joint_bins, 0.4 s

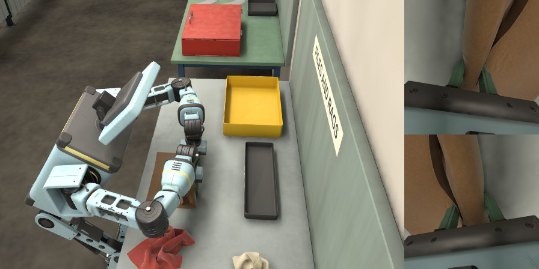R joints 131 28 -89 108 97 -92 -10, 470 -84 19, 1 0 -100, 100 0 1, 45. L joints 130 27 -88 107 97 -93 -10, 471 81 16, 0 0 -100, -100 0 0, 27. Torso joints 296. Base. Camera 650 -1172 1276, -8 75 -65, 100 9 -3

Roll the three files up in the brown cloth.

131 130 128 138 117 131 135 90 131 130 127 139 116 131 136 49 128 128 128 128
